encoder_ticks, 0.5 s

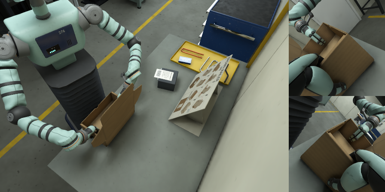R joints 47 29 -33 68 116 -102 -46, 491 -117 853, -2 5 -100, -27 96 6, 5, tips 13 31 103, 18 48 104, 4 49 104. L joints 28 42 -34 104 90 -74 -14, 424 124 853, 2 -6 -100, -27 96 -7, 5, tips 13 -31 103, 17 -47 104, 3 -48 104. Torso joints 289. Base. Camera 965 -169 1773, -44 38 -81, 65 76 1
2585,2373,1673,2825,3371,892,1520,5,13,31,103,18,48,104,4,49,104,2372,2523,1659,3236,3077,1210,1889,5,13,-31,103,17,-47,104,3,-48,104,289,0,0,2048

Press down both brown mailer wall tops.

2586,2371,1673,2824,3373,892,1518,1,14,48,96,17,39,101,4,46,102,2374,2522,1658,3236,3077,1209,1891,0,15,-48,96,17,-39,100,4,-46,103,289,4,152,1941
